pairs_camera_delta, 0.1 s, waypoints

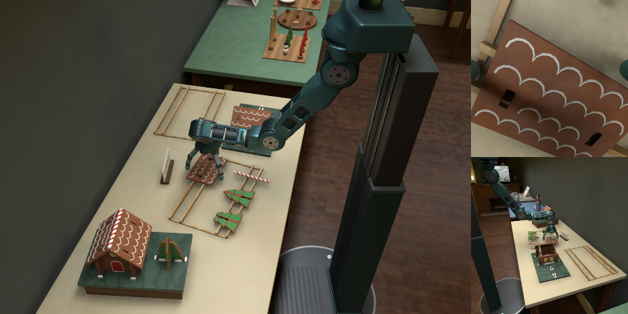R -106 32 1820, -2 73 68, -38 62 -69, 146, tips 0 -81 153, 71 41 153, -71 41 153. Base. Camera 1284, 0 -74 -68

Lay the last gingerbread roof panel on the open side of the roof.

position x=-1 y=+3 z=+2 rotation rx=+0.2 ry=+0.2 rz=+0.4 grip=-1 thumb thumb_x=+0 thumb_y=+0 thumb_z=+0 index index_x=+0 index_y=+0 index_z=+0 middle middle_x=+0 middle_y=+0 middle_z=+0 | base forward=+0 left=+0 turn_left=+0.0
